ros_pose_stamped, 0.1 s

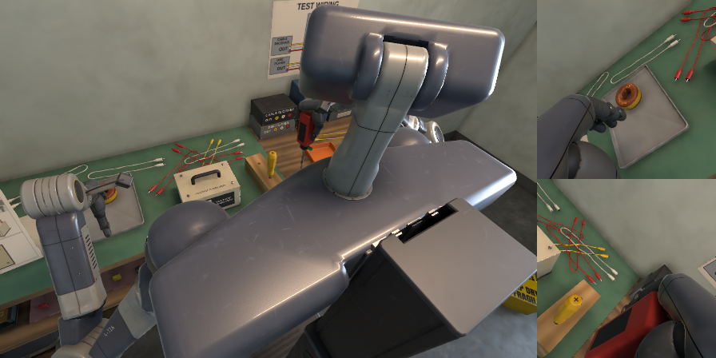R 382 -218 307, 5 1 -100, 97 24 5, 36, tips 16 13 124, 21 64 127, 4 64 127, -12 55 122, -28 56 109. L 393 367 219, 0 0 -100, -100 0 0, 96, tips 15 12 123, 21 -106 124, 4 -106 125, -12 -107 122, -28 -105 102. Base. Camera -118 230 789, 57 -38 -73, -48 -87 8
right_pose: {position: {x: 0.3817, y: -0.2182, z: 0.3071}, orientation: {x: 0.616, y: 0.788, z: 0.020, w: 0.014}}
right_gripper: {position: 0.0358}
right_thumb: {thumb_x: 0.0157, thumb_y: 0.0130, thumb_z: 0.1242}
right_index: {index_x: 0.0207, index_y: 0.0639, index_z: 0.1267}
right_middle: {middle_x: 0.0041, middle_y: 0.0636, middle_z: 0.1267}
right_ring: {ring_x: -0.0124, ring_y: 0.0550, ring_z: 0.1215}
right_little: {little_x: -0.0277, little_y: 0.0564, little_z: 0.1093}
left_pose: {position: {x: 0.3929, y: 0.3673, z: 0.2191}, orientation: {x: 0.708, y: -0.706, z: 0.002, w: 0.000}}
left_gripper: {position: 0.0960}
left_thumb: {thumb_x: 0.0150, thumb_y: 0.0121, thumb_z: 0.1230}
left_index: {index_x: 0.0210, index_y: -0.1057, index_z: 0.1242}
left_middle: {middle_x: 0.0040, middle_y: -0.1063, middle_z: 0.1253}
left_ring: {ring_x: -0.0125, ring_y: -0.1069, ring_z: 0.1215}
left_little: {little_x: -0.0283, little_y: -0.1048, little_z: 0.1019}
base: {forward: 0.0000, left: 0.0000, turn_left: 0.000}

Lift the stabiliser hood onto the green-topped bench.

right_pose: {position: {x: 0.3858, y: -0.2727, z: 0.3130}, orientation: {x: 0.650, y: 0.760, z: 0.010, w: 0.007}}
right_gripper: {position: 0.0208}
right_thumb: {thumb_x: 0.0181, thumb_y: 0.0488, thumb_z: 0.1152}
right_index: {index_x: 0.0198, index_y: 0.0408, index_z: 0.1181}
right_middle: {middle_x: 0.0048, middle_y: 0.0508, middle_z: 0.1213}
right_ring: {ring_x: -0.0123, ring_y: 0.0544, ring_z: 0.1217}
left_pose: {position: {x: 0.3929, y: 0.3676, z: 0.2184}, orientation: {x: 0.708, y: -0.706, z: 0.002, w: 0.001}}
left_thumb: {thumb_x: 0.0151, thumb_y: 0.0120, thumb_z: 0.1231}
left_index: {index_x: 0.0211, index_y: -0.1057, index_z: 0.1242}
left_middle: {middle_x: 0.0040, middle_y: -0.1062, middle_z: 0.1253}
left_little: {little_x: -0.0284, little_y: -0.1047, little_z: 0.1019}
base: {forward: 0.0000, left: 0.0002, turn_left: 0.000}
